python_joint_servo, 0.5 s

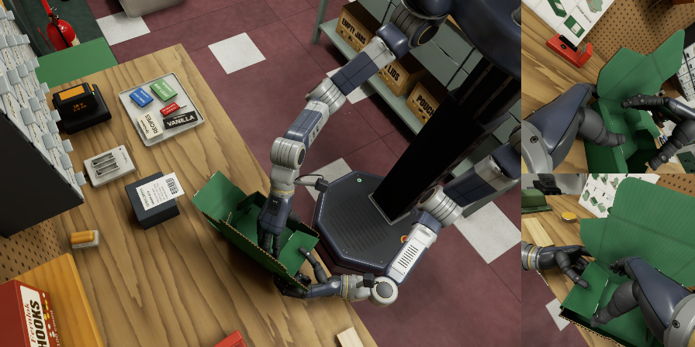R joints 1 53 -35 61 44 -67 11, 610 60 978, -17 33 -93, 90 44 0, 96, tips 15 -12 123, 21 106 124, 4 107 125, -13 107 121, -27 102 104. L joints -5 25 27 61 73 -58 -1, 631 119 949, 23 -97 -10, -97 -24 10, 79, tips 20 -1 124, 23 -95 125, 6 -95 125, -10 -40 66, -22 -39 60. Torso joints 642. Base. Camera 859 267 1899, -27 -39 -88, -87 50 5
right.servo_j([0.016, 0.916, -0.614, 1.070, 0.768, -1.166, 0.193])
right.gripper.move(0.096)
right.move_thumb(0.015, -0.012, 0.123)
right.move_index(0.021, 0.106, 0.124)
right.move_middle(0.004, 0.107, 0.125)
right.move_ring(-0.013, 0.107, 0.121)
right.move_little(-0.027, 0.102, 0.104)
left.servo_j([-0.087, 0.431, 0.479, 1.071, 1.278, -1.013, -0.022])
left.gripper.move(0.079)
left.move_thumb(0.020, -0.001, 0.124)
left.move_index(0.023, -0.095, 0.125)
left.move_middle(0.006, -0.095, 0.125)
left.move_ring(-0.010, -0.040, 0.066)
left.move_little(-0.022, -0.039, 0.060)
torso.move(0.642)
base.move(0.000, 0.000, 0.000)

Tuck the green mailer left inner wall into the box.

right.servo_j([0.030, 0.897, -0.617, 1.104, 0.761, -1.178, 0.199])
right.move_thumb(0.015, -0.013, 0.123)
right.move_index(0.021, 0.107, 0.124)
right.move_little(-0.028, 0.104, 0.102)
left.servo_j([-0.090, 0.427, 0.484, 1.049, 1.300, -1.015, -0.074])
left.gripper.move(0.074)
left.move_thumb(-0.005, -0.002, 0.121)
left.move_index(0.024, -0.091, 0.125)
left.move_middle(0.006, -0.092, 0.125)
left.move_ring(-0.010, -0.040, 0.065)
left.move_little(-0.021, -0.039, 0.060)
